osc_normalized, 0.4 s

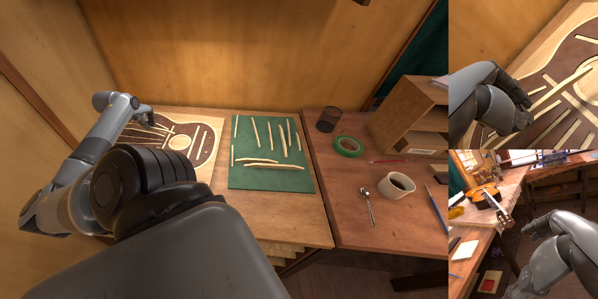R 416 -426 1244, 47 60 -65, 77 -64 -3, 96, tips 17 -13 122, 29 106 123, 6 107 125, -18 107 121. L 78 762 951, 2 6 -100, -72 -69 -5, 2, tips 17 -37 123, 24 -56 125, 6 -55 125, -14 -43 56. Base. Head 62 48. Camera 86 69 1478, 31 59 -75, 89 -46 0

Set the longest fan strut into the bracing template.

[0.000, 0.000, 0.000, 0.000, 0.000, 0.000, -1.00, 0.000, 0.000, 0.000, 0.000, 0.000, 0.000, 0.000, 0.000, 0.000, 0.000, 0.000, 0.000, -0.342, 0.149, -0.120, -0.004, -0.005, 0.220, 1.00, 0.000, 0.000, 0.000, 0.000, 0.000, 0.000, 0.000, 0.000, 0.000, 0.000, 0.000, 0.000, 0.000, 0.000, 0.000, 0.000, 0.000]
